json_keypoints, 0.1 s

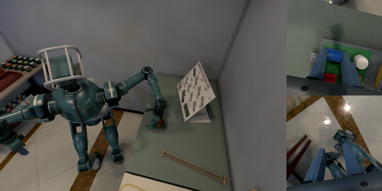R 302 -279 274, 0 0 -100, -74 -67 0, 31. L 178 468 63, -12 -21 -97, -86 50 0, 26. Base. Camera 832 228 1011, -70 18 -69, 27 96 -2
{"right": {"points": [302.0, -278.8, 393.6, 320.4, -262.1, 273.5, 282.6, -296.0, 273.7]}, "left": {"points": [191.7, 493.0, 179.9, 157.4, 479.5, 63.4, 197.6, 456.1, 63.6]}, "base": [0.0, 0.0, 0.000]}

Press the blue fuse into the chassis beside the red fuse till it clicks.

{"right": {"points": [302.4, -277.9, 393.5, 320.7, -261.4, 273.4, 283.0, -295.3, 273.7]}, "left": {"points": [191.9, 493.1, 167.9, 168.6, 473.0, 51.4, 186.5, 462.5, 51.5]}, "base": [0.2, 0.1, 0.000]}
